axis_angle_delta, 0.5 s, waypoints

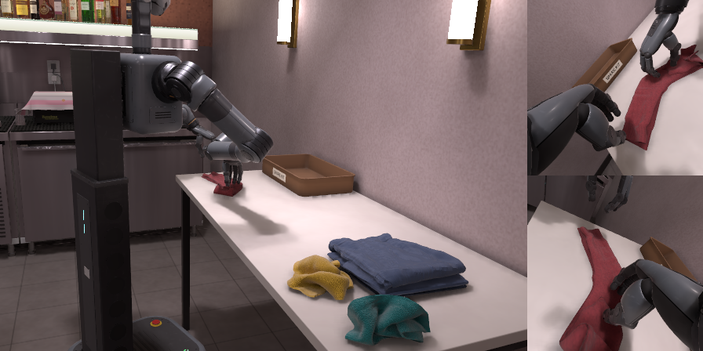R 462 51 836, 0 1 -100, 81 58 0, 38, tips 16 20 124, 26 74 124, 6 74 125, -15 75 121. L 499 267 909, 6 -6 -100, -73 68 -8, 28, tips 17 -25 124, 26 -69 125, 6 -69 124, -15 -69 121. Base. Camera -701 -1486 1367, 64 73 -25, 76 -65 4

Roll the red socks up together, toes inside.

right position: -1.0 -1.1 3.0; rotation: -0.59 0.80 -0.10 12.3; gripper: 4.4; thumb: 0.0 -0.3 0.0; index: 0.0 0.3 0.0; middle: 0.0 0.3 0.0; ring: 0.0 0.4 0.0
left position: 0.0 0.0 0.0; gripper: 2.8; thumb: 0.0 0.0 0.0; index: 0.0 0.0 0.0; middle: 0.0 0.0 0.0; ring: 0.0 0.0 0.0
base: 0.0 0.0 0.0
